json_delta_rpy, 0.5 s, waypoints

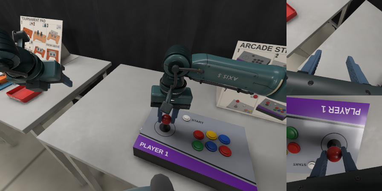R 409 -35 106, 0 1 -100, -2 100 1, 33. L 436 329 200, 59 15 -79, 24 -97 0, 60. Base. Camera 113 10 455, 76 9 -65, 11 -99 0

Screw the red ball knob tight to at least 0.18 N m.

{"right": {"position": {"x": 0.9, "y": -0.1, "z": -0.1}, "rotation": {"roll": 0.0, "pitch": 0.1, "yaw": -40.8}, "grip": 0.00}, "left": {"position": {"x": 0.4, "y": 0.1, "z": 0.0}, "rotation": {"roll": -0.1, "pitch": 0.1, "yaw": -0.1}}, "base": {"forward": 0.0, "left": 0.2, "turn_left": 0.0}}
